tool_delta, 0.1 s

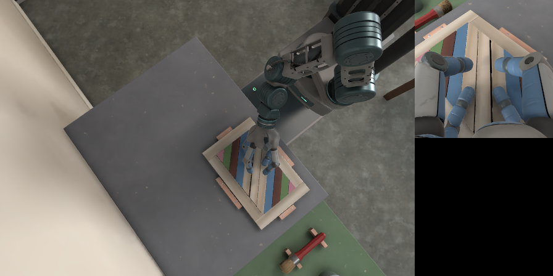R 177 970 85, -7 65 -76, -63 56 54, 52, tips 0 -36 157, 36 0 158, 0 35 157, -36 0 157. Base. Camera 1878, 0 98 18, 100 0 0

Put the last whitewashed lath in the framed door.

R509490488500500500504t500497500i503500500m500504501r497500500 B500500500
